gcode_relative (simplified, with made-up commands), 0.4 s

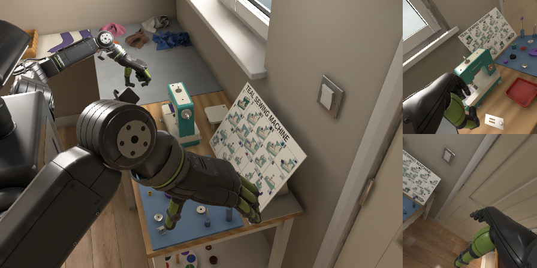R 359 -334 511, 0 0 -100, 100 0 0, 96, tips 15 -12 123, 21 106 124, 4 106 125, -13 107 122, -28 104 102. L 364 557 199, 6 -17 -98, -93 34 -11, 18, tips 17 -19 107, 18 -60 108, 7 -43 74, -10 -40 66, -21 -39 59. Base. Camera 261 -632 930, 22 73 -64, 96 -30 -1

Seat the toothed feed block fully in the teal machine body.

T2 G91 G1 X11.8 Y-6.7 Z5.0 A-4.0 B-0.7 C15.2 S14.3
T2 M100 (index) 0.2 6.0 0.1
